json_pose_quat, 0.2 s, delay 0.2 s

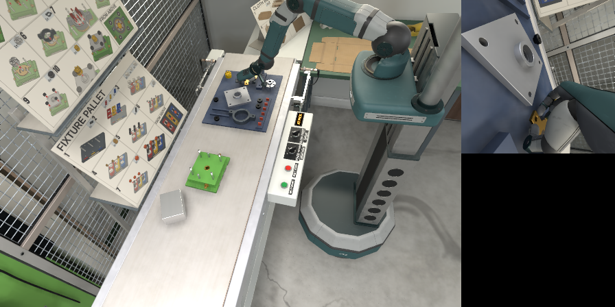R 630 -260 7, 6 -44 -90, 99 11 1, 11, tips 17 26 107, 18 59 108, 6 44 74. Base. Camera 295 967 1077, 23 -56 -79, -97 -22 -12
{"arm": {"position": [0.630, -0.260, 0.007], "rotation": [0.171, 0.651, 0.725, -0.147], "gripper": 0.011, "thumb": [0.017, 0.026, 0.107], "index": [0.018, 0.059, 0.108], "middle": [0.006, 0.044, 0.074]}, "base": [0.000, 0.000, 0.000]}

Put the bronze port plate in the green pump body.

{"arm": {"position": [0.628, -0.260, 0.005], "rotation": [0.169, 0.651, 0.725, -0.149], "gripper": 0.000, "thumb": [0.019, 0.043, 0.099], "index": [0.022, 0.044, 0.098], "middle": [0.006, 0.044, 0.069]}}
